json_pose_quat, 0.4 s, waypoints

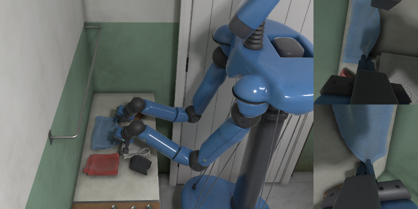R 622 -220 808, 53 -37 -76, 82 -1 58, 7. L 623 -46 809, 54 -37 -76, -82 0 -58, 6. Base. Camera 475 1187 2014, -4 -79 -62, -100 4 2
{"right": {"position": [0.622, -0.220, 0.808], "rotation": [0.338, 0.704, 0.619, 0.083], "gripper": 0.007}, "left": {"position": [0.623, -0.046, 0.809], "rotation": [0.082, -0.622, 0.701, -0.339], "gripper": 0.006}, "base": [0.000, 0.000, 0.000]}

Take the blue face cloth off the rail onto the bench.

{"right": {"position": [0.618, -0.220, 0.806], "rotation": [0.335, 0.705, 0.620, 0.082], "gripper": 0.006}, "left": {"position": [0.620, -0.046, 0.806], "rotation": [0.080, -0.622, 0.702, -0.338], "gripper": 0.005}}
